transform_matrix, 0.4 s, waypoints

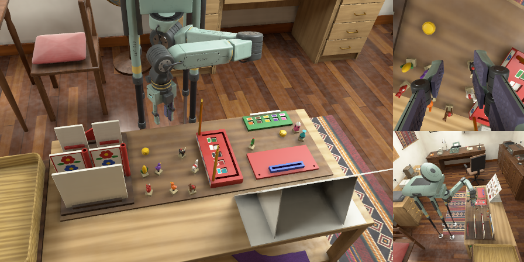R 591 -51 933, -1 0 -100, -48 88 0, 36. Base. Camera 1439 -100 1782, -66 14 -74, 15 99 5
matrix: -0.877 -0.480 -0.006 0.591 -0.480 0.877 0.002 -0.051 0.004 0.004 -1.000 0.933; gripper: 0.036
base: 0.000 0.000 0.000

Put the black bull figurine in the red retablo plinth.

matrix: -0.767 -0.641 -0.001 0.634 -0.641 0.767 0.005 0.016 -0.002 0.004 -1.000 0.836; gripper: 0.033
